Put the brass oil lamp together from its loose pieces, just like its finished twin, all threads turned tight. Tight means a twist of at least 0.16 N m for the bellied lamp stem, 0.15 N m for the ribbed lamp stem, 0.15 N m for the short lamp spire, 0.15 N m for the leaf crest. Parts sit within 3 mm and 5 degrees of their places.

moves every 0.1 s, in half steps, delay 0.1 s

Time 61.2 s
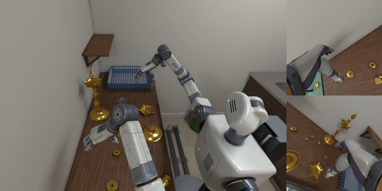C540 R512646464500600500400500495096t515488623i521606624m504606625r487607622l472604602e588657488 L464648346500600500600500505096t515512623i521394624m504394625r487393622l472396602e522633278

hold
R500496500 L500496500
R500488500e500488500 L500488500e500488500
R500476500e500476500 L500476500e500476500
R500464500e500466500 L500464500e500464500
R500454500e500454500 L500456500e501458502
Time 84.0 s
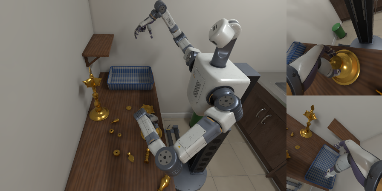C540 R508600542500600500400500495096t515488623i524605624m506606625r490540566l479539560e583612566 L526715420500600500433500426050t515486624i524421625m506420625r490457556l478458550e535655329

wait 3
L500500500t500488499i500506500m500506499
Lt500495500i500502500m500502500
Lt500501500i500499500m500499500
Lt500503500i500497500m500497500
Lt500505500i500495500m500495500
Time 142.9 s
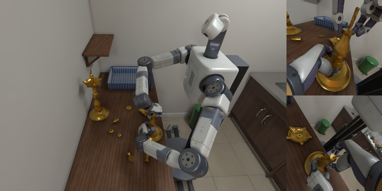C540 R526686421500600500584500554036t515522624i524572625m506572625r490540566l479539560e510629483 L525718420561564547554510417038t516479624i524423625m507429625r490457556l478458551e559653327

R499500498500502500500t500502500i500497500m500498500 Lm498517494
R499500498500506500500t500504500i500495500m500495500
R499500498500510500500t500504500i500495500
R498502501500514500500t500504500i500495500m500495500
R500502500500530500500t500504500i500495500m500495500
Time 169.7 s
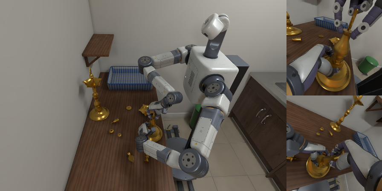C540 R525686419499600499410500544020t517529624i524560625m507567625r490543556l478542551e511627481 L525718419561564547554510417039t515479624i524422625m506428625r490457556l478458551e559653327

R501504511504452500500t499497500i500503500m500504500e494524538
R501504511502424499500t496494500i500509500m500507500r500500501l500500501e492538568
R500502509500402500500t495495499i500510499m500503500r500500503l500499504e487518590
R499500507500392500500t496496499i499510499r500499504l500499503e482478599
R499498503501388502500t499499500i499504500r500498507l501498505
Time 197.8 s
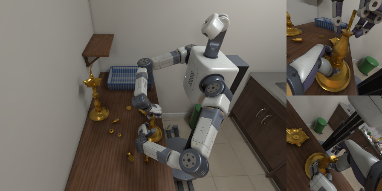C540 R526687420502600502589498545036t515521624i524572625m506572625r490540566l479539559e511632484 L524718418560564548554512417039t514480624i524423625m506429625r490457556l478458551e560653327

hold
Ri500494500m500495500
hold
Ri500494500m500495500
Ri500494500m500495500
Ri500494500m500495500
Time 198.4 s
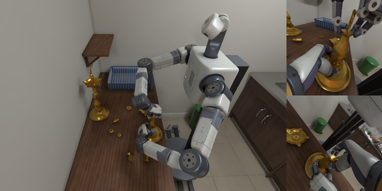C540 R526687420501600502589498545029t515521624i524565626m506566625r490540566l479539559e511632484 L524718418560564548554512417040t514480624i523423625m506429625r490457556l478458551e560653327

Ri500494500m500495500
Ri499494500m500495500
Ri499494500m500500499
Ri500494500
Rt500504500i500498499m500497499
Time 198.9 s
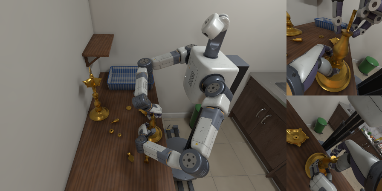C540 R526687420501600502589498545025t515521624i524557626m506563625r490540566l479539559e511632484 L525718418560564548554512417040t514480624i523423625m506429625r490457556l478458551e560653327

Rt501516497i499493497m500491498r500500498l500500499
Rt502523494i497490495m499487496r500500497l501500497
hold
Rt501522494i497489496m499486495r500500497
Rt501523494i498488496m499485494r500500497l500500498
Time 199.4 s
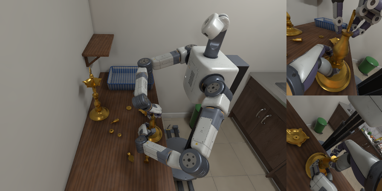C540 R526687421501600502589498545019t515525624i523556625m506562626r490540563l479539557e511632484 L525718419560563548554512417040t514480624i523423625m506429625r490457556l478458551e560653327

Rt502526492i498487495m499484493l500500498
R500500500500504500500t502529490i497486494m499483492r500500497l500500498
R499500498501512502500t502530490l500501498
R501500497501520502500t502529490r500501497l500501498
R501500497498524501500m500482491l500501498e495500518
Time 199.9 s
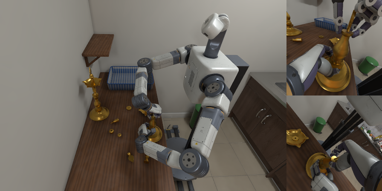C540 R526687421501600503592498538018t514525624i523554625m505562626r490540559l479540554e510632486 L525718419560563548554512417040t514480624i523423625m506429625r490457556l478458551e560653327

R500500496498526501500
R500500496500526500500r500501498l500501498
R500500496500526500500
R499500494500526500500
R497500495498524501500m500481491r499502499
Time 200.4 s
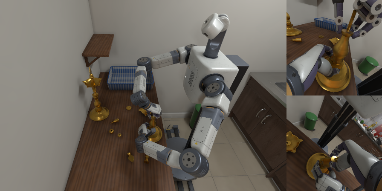C540 R526687421501600503599499517018t514526624i523554625m505563626r490542556l478542551e509633491 L525718419560564548554512417040t514480624i523423625m506429625r490457556l478458551e560653327

R497500495498518501500
R497500495498514501500
R497500495500512500500
R497498495499510498500
R496498495497508499500
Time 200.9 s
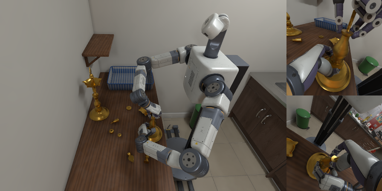C540 R526687421501600503600499505018t513526624i523554625m507563626r490543556l478542551e509634494 L525718419560564548554512417040t514480624i523423625m506429625r490457556l478458551e560653327

R496500495498510501500t505528490i498488495m498480490
R497500495500510500500
R497500495500510500500e498492505 Lt506469491m499515495
R496500495500510500500
R496498495498510501500t506528490i497489495m498479489
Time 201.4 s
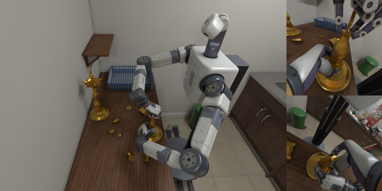C540 R526687421501600502600499498018t513526624i524554625m507563626r490543556l478542551e509633496 L525718419560564548554512417040t514480624i523423625m506429625r490457556l478458551e560653327

R496500497498510501500
R496500497498512501500
R496498497500516500500
R496498497500522500500t507527490m494478488
R496498497500526500500
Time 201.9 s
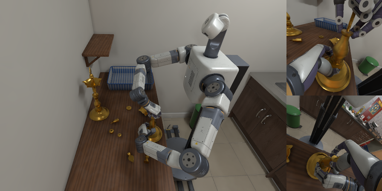C540 R526687421501600502599499488017t513527624i524554625m511563626r490543556l478542551e509634498 L525718419560564548554512417040t514480624i523423625m506429625r490457556l478458551e560653327

R496498497498526501500
R496498497498526501500t509527491i498490496m494477487
R496496497500526500500
R496496497500520500500
R495496498498512501500t502525491i497490497m502477489
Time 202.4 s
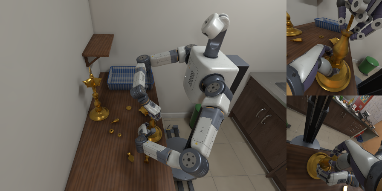C540 R526688421501600503594500466010t521531623i524551624m501562625r490543556l478542551e509635505 L524718419560564548554512417040t514480624i523422625m506429625r490457556l478458551e560653327

R495494498498510501500
R495494498498510501500t497523491m504478489
R495496498500510500500t496523491i497490496m504477488
R495496498500512500500
R495494498499518503500t495524491m501475487e497488517
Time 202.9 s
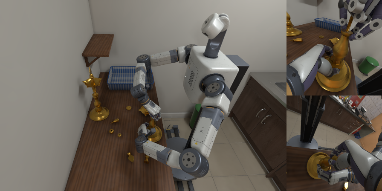C540 R526688421502600502591500459009t521532623i524550625m506561626r490543556l478542551e509636507 L524718419560564548554512417040t514480624i523422625m506429625r490457556l478458551e560653327

R495494498499524503500
R495494498498526501500t495524491i498492497m498475486
R495494498498526501500
R494494496498526501500t494523491m499474485
R494494496498526501500
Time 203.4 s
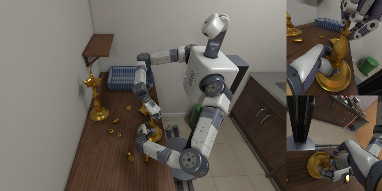C540 R526688421501600502580500440004t518534623i523546624m508560626r490543556l478542551e509635512 L524718419560564549554512417040t515480624i523422625m506429625r490457556l478458551e560653327

R494494496498526501500t497522491i497490495m497476487
R494494496499526503500
R494494496501528502500
R492494497500526500500
R492494497498518501500e499488512
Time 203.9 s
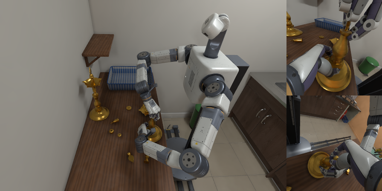C540 R527688421502600503565501424003t516534623i523543622m507560626r490543556l478542551e509634517 L524718419560564549554512417040t515480624i523422625m506429625r490457556l478458551e560653327

R492494497498512501500
R492494497499510503500
R492494497499510503500
R492494497499512503500
R492494497498510501500
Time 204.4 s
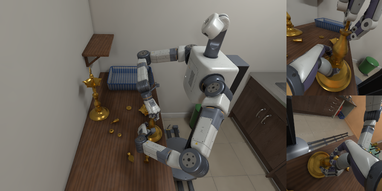C540 R527688421501600502559501419003t516533623i522543622m507560626r490543556l478542551e509633519 L524718419560564548554512417040t515480624i523422625m506429625r490457556l478458551e560653327

Rt499523491i497494497m497475485
hold
hold
R498500501500500500500
Ri499491496m497475485
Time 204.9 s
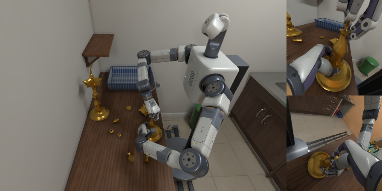C540 R527688421502600502557500418002t515534623i520543623m508558626r490543556l478542551e509633519 L524718419560564548554512417040t515480624i523422625m506429625r490457556l478458551e560653327

hold
hold
Ri497494497
Rt500513496i498497498m499486493
Rt500501500i499500500m500499500
Rt500498500i501501500m500502500
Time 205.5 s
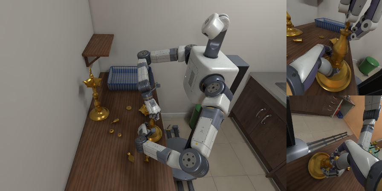C540 R528688421503600502558500418002t516533624i522543623m506558626r490543556l478542551e509634519 L524718419560564549554512417040t515480624i523422625m506429625r490457556l478458551e560653327

Rt499496500i501503501m500504500
R493498499t499491499i502511500m500506498r500499502l500499501
Rt499483500i503529502m499511497r500498504l500499504
Rt499488501i501531501m499511497r501497505l500499503
Rt500497501i498525499m499509498r500499506l501499505
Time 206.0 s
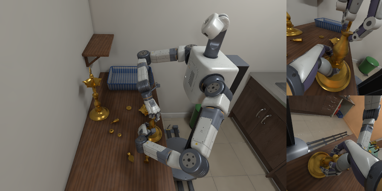C540 R527688421502600502557500418037t515518624i526568625m506573625r490541559l478540554e509633519 L524718419560564548554513417040t514480624i523422625m506429625r490457556l478458551e560653327

Rt500503501i498507500m500501500
Ri499498501m500497501r500500504l500500503
Rt500502500i500495501l500500502
Rr500500502
Ri500498500r500500502
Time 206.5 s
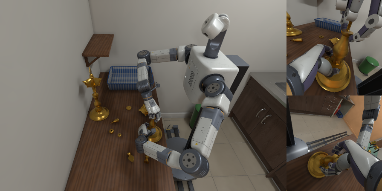C540 R527688421502600502557501418036t515521624i524573625m506573625r490540565l478540558e509633519 L524718418560564548554512417040t514480624i523422625m506429625r490457556l478458551e560653327

Rl501500501
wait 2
R498498501l500499501
R494496501501498502500
R493496499501494502500
R495496498498486501500
R497498499497472499500m500499500
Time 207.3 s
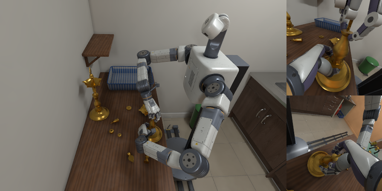C540 R526687420501600502561501421036t515522624i524572625m506573625r490540566l479539560e509633518 L525718418560564548554512417040t514480624i523422625m506429625r490457556l478458551e560653327

R499500503499452498500
R501502502502430499500
R500500500500408500500e496498420
R500500500499394498500
R498500501499390498500
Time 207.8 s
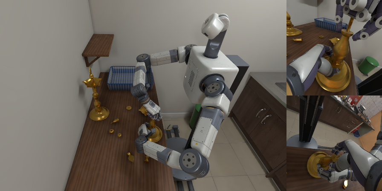C540 R526687420500600502597500476035t515522624i524572625m506572625r490540566l478539560e508634502 L524718418560564548554512417040t514481624i523422625m506429625r490457556l478458551e560653327

R500500500499390498500e509486396
R500500500499390498500
R500500500499410498500e512478426
R499500503502452499500
hold
